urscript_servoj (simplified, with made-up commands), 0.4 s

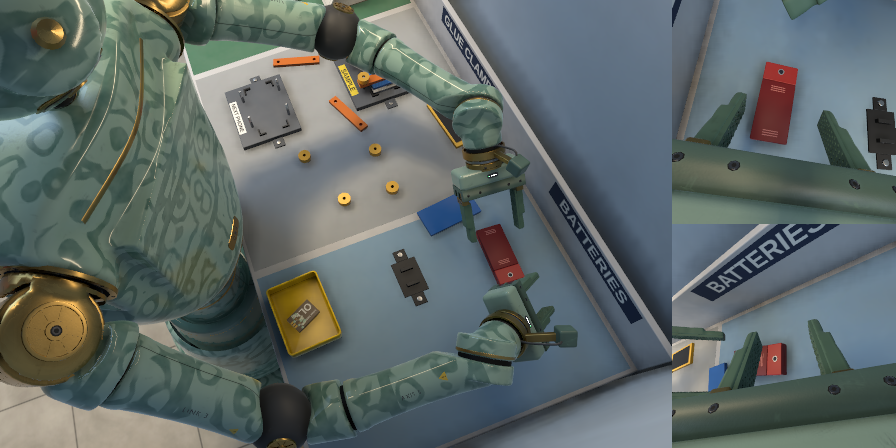R joints 49 13 -33 65 -136 58 -20, 670 -69 931, 54 62 -57, 47 -79 -41, 50. L joints 62 23 -61 68 -113 62 -59, 608 54 919, 25 -65 -71, -93 -36 -1, 77. Torso joints 361. Base. Camera 421 -318 1753, -11 40 -91, 99 9 -8
right: servoj([0.8567, 0.2267, -0.5752, 1.1371, -2.3788, 1.0052, -0.3523])
right: rq_move(138)
left: servoj([1.0746, 0.4097, -1.0694, 1.1880, -1.9692, 1.0870, -1.0267])
left: rq_move(76)
set_torso([0.361])
set_base([0.000, 0.000, 0.0000])

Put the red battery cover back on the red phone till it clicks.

left: servoj([1.0538, 0.5793, -1.0392, 1.4605, -1.9969, 1.1450, -0.9086])
left: rq_move(69)
